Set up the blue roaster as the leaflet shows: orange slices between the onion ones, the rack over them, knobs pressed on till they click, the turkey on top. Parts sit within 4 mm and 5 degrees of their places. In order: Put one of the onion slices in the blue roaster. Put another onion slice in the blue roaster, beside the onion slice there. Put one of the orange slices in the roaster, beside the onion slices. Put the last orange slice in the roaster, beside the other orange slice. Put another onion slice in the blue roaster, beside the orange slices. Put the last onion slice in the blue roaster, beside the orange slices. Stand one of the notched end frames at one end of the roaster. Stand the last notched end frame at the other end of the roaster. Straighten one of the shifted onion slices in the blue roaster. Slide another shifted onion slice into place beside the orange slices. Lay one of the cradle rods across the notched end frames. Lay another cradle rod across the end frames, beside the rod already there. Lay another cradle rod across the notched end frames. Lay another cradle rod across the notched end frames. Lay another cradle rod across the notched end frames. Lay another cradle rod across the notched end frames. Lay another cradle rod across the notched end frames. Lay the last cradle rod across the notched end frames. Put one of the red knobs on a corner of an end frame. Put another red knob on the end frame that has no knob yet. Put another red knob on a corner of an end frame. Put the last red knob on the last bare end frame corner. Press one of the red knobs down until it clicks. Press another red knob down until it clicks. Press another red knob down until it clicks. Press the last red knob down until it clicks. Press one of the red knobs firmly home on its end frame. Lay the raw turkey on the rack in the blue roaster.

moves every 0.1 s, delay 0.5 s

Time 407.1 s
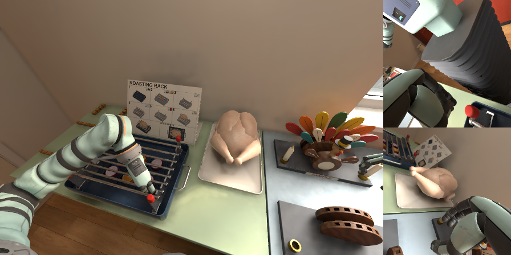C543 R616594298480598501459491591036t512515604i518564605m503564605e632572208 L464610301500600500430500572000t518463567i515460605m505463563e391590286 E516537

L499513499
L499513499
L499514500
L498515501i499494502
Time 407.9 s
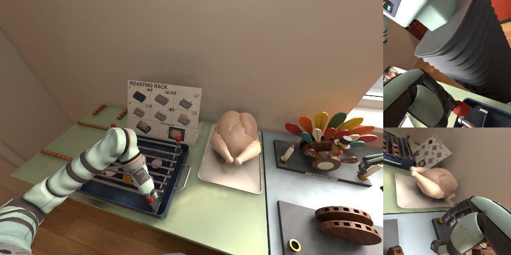C543 R616594299480598501459491591036t512515604i518564605m503564605e632572209 L464621301500600500430500572000t518463568i516467602m505463563e393599281 E516537

L499490500i498492502
L500482498e499493506
L500477498i500499500
L500479499i500501500
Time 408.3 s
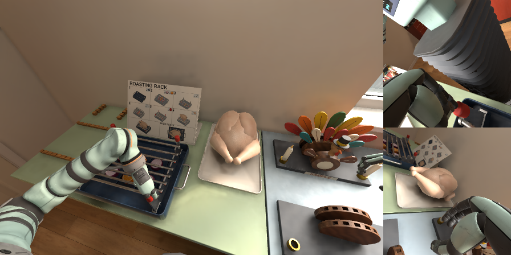C543 R616594299480598501459491591036t512515604i518564605m503564605e632572209 L464621301499600500430500572000t518464568i516466602m505463563e393598281 E516537

L499482499
L499489500
hold
hold
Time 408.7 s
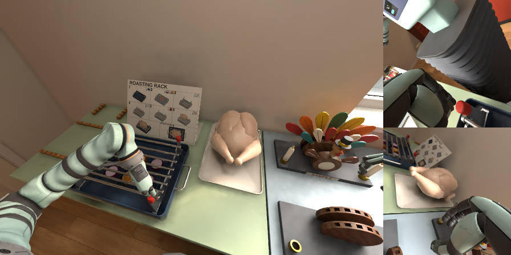C543 R616594298480598501459491591036t512515604i518564605m503564605e632572208 L464616301500600500430500572000t518463567i514459605m505463563e392596282 E516537

hold
Lt504487508i503490502m500503505
Li502490502m500498509
L499499499t503496512i502490502m499494512
